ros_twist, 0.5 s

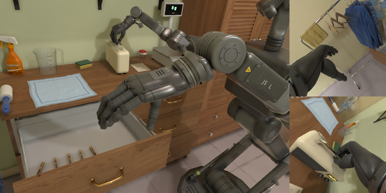R 458 -763 392, 7 -28 -96, 99 16 3, 0, tips 16 43 123, 24 51 124, 5 51 124, -12 56 122, -28 51 109. L 751 266 548, 34 -3 -94, -94 10 -34, 92, tips 15 7 124, 21 -100 125, 4 -101 125, -12 -101 122, -28 -100 104. Camera 884 604 814, -38 -78 -49, -92 39 9

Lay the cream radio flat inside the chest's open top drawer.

right_twist: {linear: {x: -0.006, y: 0.038, z: 0.071}, angular: {x: 0.00, y: 0.00, z: 0.00}}
right_gripper: {position: 0.000}
right_thumb: {thumb_x: 0.000, thumb_y: 0.000, thumb_z: 0.000}
right_index: {index_x: 0.000, index_y: -0.005, index_z: -0.003}
right_middle: {middle_x: -0.001, middle_y: 0.002, middle_z: 0.001}
right_ring: {ring_x: 0.000, ring_y: 0.003, ring_z: 0.000}
right_little: {little_x: 0.000, little_y: 0.000, little_z: 0.000}
left_twist: {linear: {x: -0.001, y: 0.001, z: 0.000}, angular: {x: 0.00, y: 0.00, z: 0.00}}
left_gripper: {position: 0.092}
left_thumb: {thumb_x: 0.000, thumb_y: 0.000, thumb_z: 0.000}
left_index: {index_x: 0.000, index_y: 0.000, index_z: 0.000}
left_middle: {middle_x: 0.000, middle_y: 0.000, middle_z: 0.000}
left_ring: {ring_x: 0.000, ring_y: 0.000, ring_z: 0.000}
left_little: {little_x: 0.000, little_y: 0.000, little_z: 0.000}
